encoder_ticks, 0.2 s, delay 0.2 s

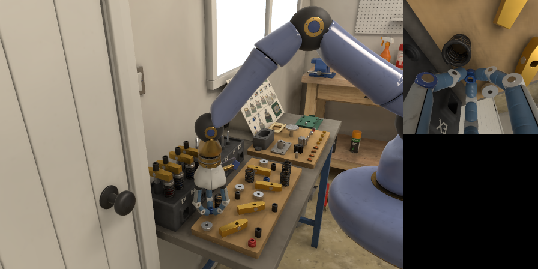R joints -13 46 15 96 -17 39 -89, 513 205 46, 1 1 -100, -58 81 0, 13, tips 0 -16 146, 12 8 145, -11 7 145. Torso joints 578. Base. Camera 141 823 594, 49 -77 -40, -85 -52 -3
1895,2577,2217,3143,1855,2491,1038,13,0,-16,146,12,8,145,-11,7,145,578,0,0,2048

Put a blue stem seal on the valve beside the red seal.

1964,2490,2251,3126,1881,2596,972,0,0,2,135,-6,-5,133,6,-6,134,578,0,0,2048
